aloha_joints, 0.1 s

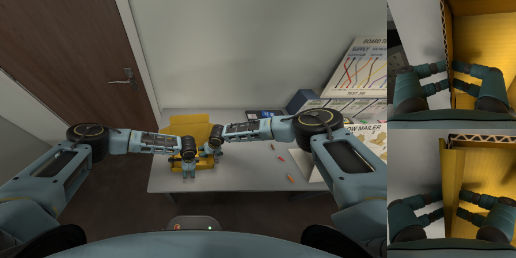R joints 81 22 -123 85 79 -47 -27, 466 -86 785, 8 8 -99, -13 99 7, 17, tips 19 -16 107, 19 17 106, -19 14 107, -19 -16 107. L joints 69 17 -109 92 70 -67 -97, 375 23 793, -4 0 -100, 100 3 -4, 0, tips 19 5 108, 19 -8 108, -19 -6 108, -19 7 108. Torso joints 759. Base. Head 0 52. Camera 129 0 1452, 61 0 -79, 0 -100 0
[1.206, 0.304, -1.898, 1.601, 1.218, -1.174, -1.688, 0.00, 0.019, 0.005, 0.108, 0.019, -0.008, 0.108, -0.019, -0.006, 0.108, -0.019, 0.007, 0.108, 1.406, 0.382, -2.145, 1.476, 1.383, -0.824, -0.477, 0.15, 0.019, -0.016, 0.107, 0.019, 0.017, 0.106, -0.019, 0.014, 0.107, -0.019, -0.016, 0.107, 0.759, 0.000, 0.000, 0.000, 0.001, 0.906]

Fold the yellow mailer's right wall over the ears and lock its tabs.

[1.204, 0.309, -1.900, 1.603, 1.217, -1.169, -1.693, 0.00, 0.019, -0.002, 0.104, 0.019, 0.009, 0.092, -0.019, 0.006, 0.097, -0.019, -0.008, 0.094, 1.402, 0.440, -2.134, 1.512, 1.392, -0.785, -0.477, 0.02, 0.019, -0.012, 0.104, 0.019, 0.008, 0.100, -0.019, 0.002, 0.099, -0.019, -0.004, 0.099, 0.759, 0.000, 0.000, 0.000, 0.003, 0.906]
